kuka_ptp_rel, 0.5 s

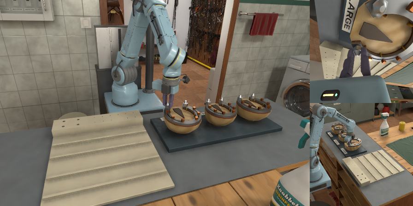R joints -33 19 -23 115 -4 56 43, 472 108 121, 0 1 -100, 81 59 1, 17. Torso joints 437. Base. Camera 1159 -196 486, -85 30 -44, 31 95 3

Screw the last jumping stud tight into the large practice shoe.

PTP_REL {A1 -10.35, A2 2.24, A3 -14.58, A4 0.11, A5 6.28, A6 2.01, A7 52.22}
GRIP(0.0)
